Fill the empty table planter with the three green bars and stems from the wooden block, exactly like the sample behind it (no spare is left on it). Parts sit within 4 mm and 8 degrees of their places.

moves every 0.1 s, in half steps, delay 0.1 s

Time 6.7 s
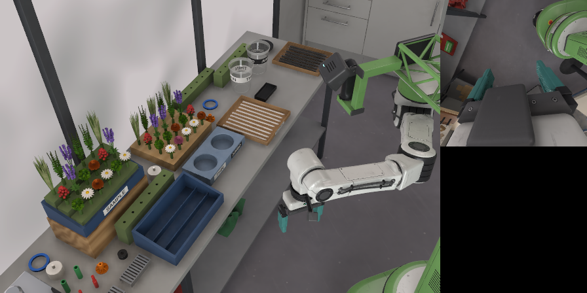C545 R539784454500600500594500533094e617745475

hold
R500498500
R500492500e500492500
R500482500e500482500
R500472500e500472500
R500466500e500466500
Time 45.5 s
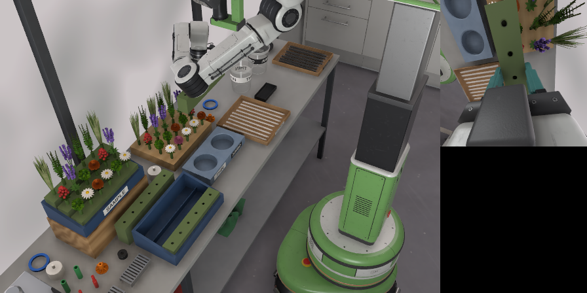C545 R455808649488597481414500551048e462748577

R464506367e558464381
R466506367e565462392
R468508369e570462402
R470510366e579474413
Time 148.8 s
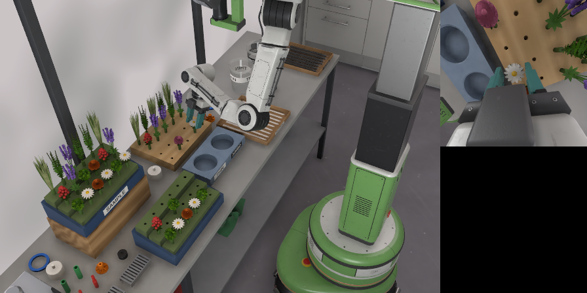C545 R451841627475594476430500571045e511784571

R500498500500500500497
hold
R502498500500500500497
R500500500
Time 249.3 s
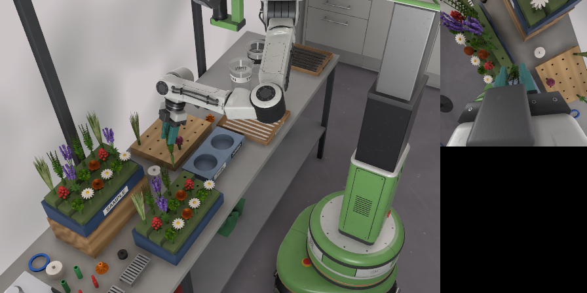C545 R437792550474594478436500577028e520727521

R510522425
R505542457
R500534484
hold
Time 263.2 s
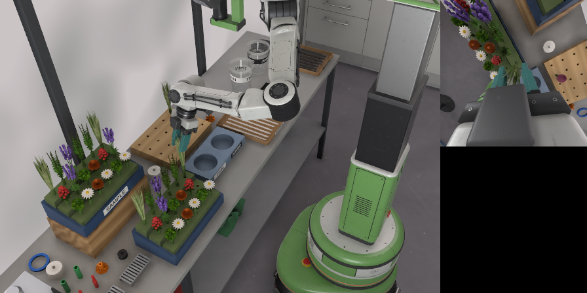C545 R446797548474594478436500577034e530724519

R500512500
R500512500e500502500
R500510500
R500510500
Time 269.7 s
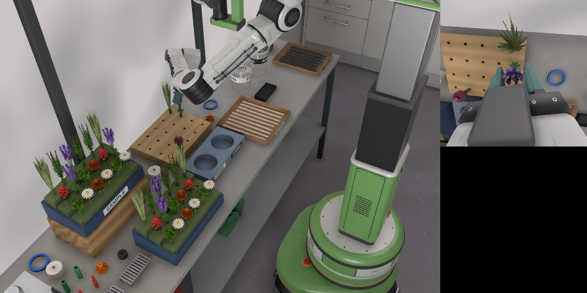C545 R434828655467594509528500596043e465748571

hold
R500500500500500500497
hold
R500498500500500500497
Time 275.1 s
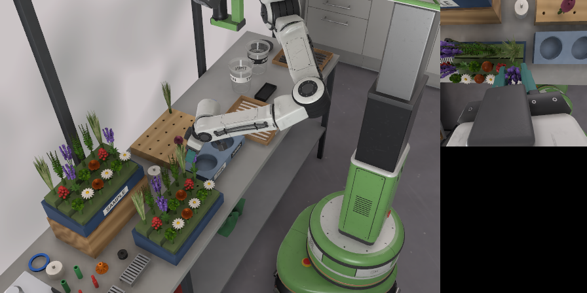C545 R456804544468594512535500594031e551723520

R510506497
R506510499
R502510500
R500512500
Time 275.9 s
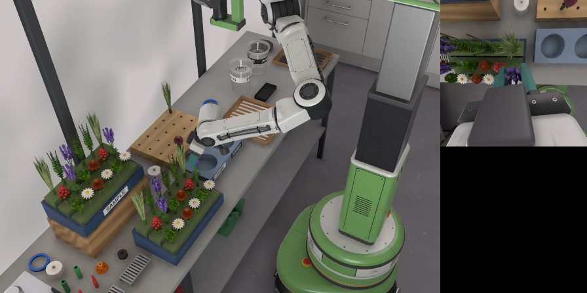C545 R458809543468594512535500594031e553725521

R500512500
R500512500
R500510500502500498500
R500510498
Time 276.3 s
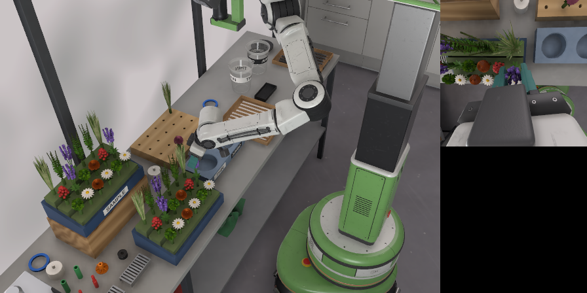C545 R458811543468594512535500594031e552727521

R498510498
R498512498502500500500
R500512498
R500512498502500498500
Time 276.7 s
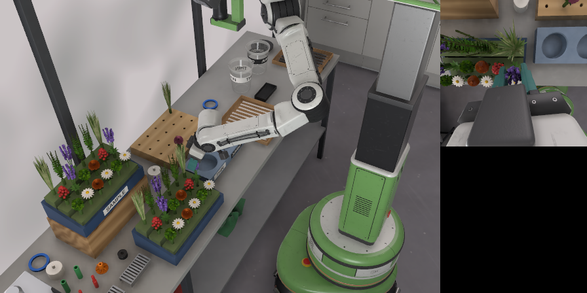C545 R457814543469594514535498594031e551728521

R500510500
R500510500
R500510498502500500513
hold
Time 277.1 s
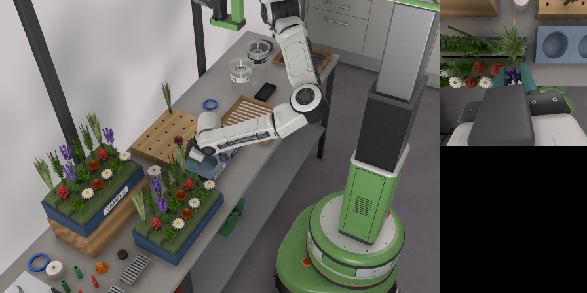C545 R457816543470594514535497594031e551730521

hold
R500500500
R500500500
hold
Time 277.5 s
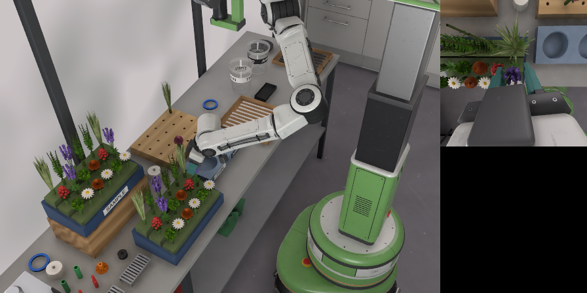C545 R457817542470594515535496594044e551731522

hold
hold
hold
hold
R500474500
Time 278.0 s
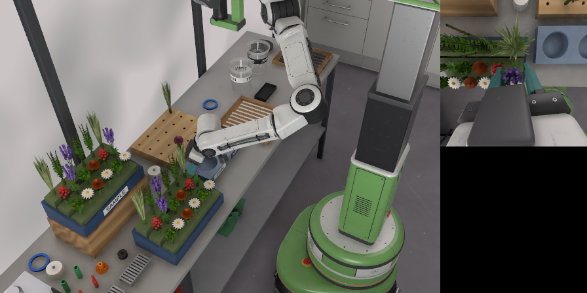C545 R457817542470594515535496594044e551731522

R500448500
R500424500e507450487
R500414500e505444487
R502408502e509440489
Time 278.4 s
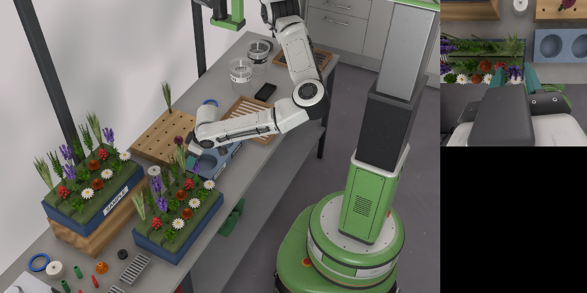C545 R457805542470594515535497594044e552725520

R509410507500500500540e513440493
R524414522500500500540
R542422538500500500540
R558434552502500500540
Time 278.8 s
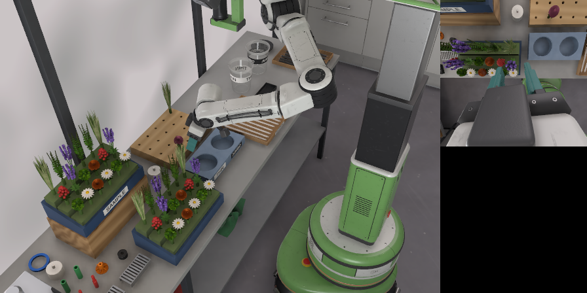C545 R460787545470594514535497594049e555712519

R564444557502502500540
R556458550
R540472536500500500500
R520486520
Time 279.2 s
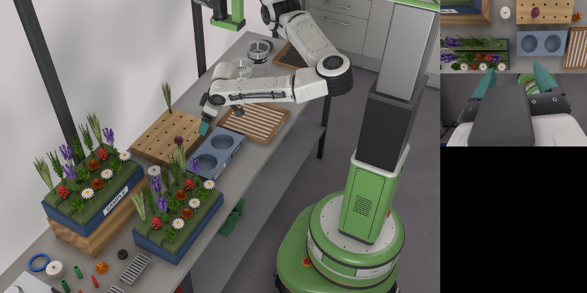C545 R472776556469594515535496593085e566704521

hold
hold
hold
hold
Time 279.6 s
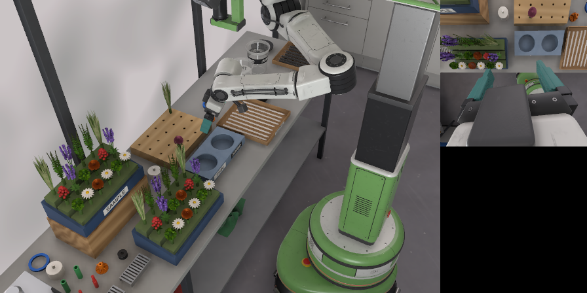C545 R474775557470594515535496594094e568703522

hold
hold
hold
hold
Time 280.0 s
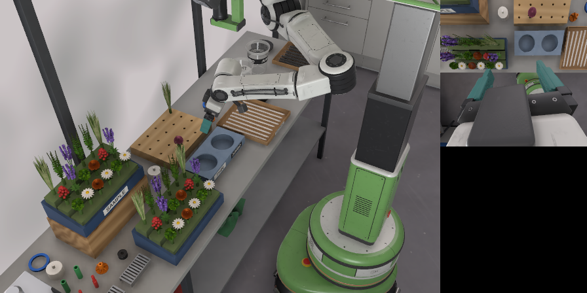C545 R474775557470594515535496594094e568703522

hold
hold
hold
hold
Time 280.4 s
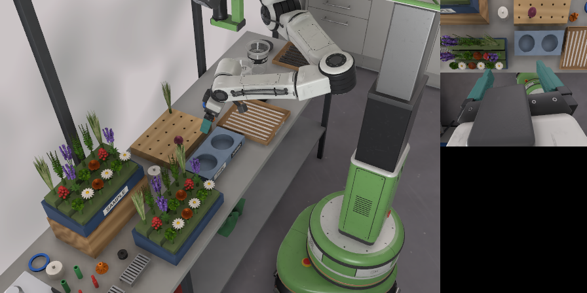C545 R474775557470594515535496594094e568703522

done
